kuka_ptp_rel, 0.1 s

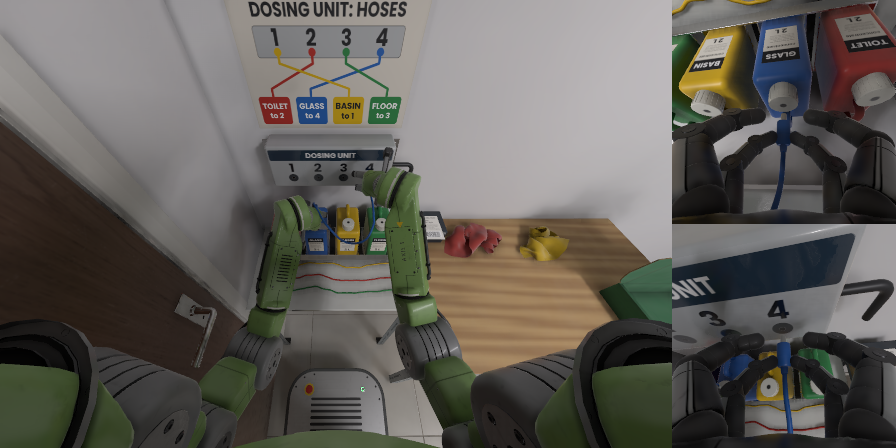R joints -12 -16 69 81 145 97 -105, 630 -108 379, 79 6 -61, -2 -99 -13, 37, tips 18 -27 131, 18 27 131, -18 14 144, -18 -14 145. L joints -16 -9 44 91 141 108 60, 588 78 250, 60 -8 -79, 16 99 2, 37, tips 18 26 131, 18 -26 131, -18 -14 145, -18 14 145. Torso joints 738. Base. Head 0 52. Camera 109 0 838, 61 0 -79, 0 -100 0

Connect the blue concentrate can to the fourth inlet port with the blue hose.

R: GRIP(37.1)
L: PTP_REL {A1 -0.05, A2 -0.01, A3 -0.05, A4 -0.01, A5 0.02, A6 -0.09, A7 0.09}
L: GRIP(36.5)
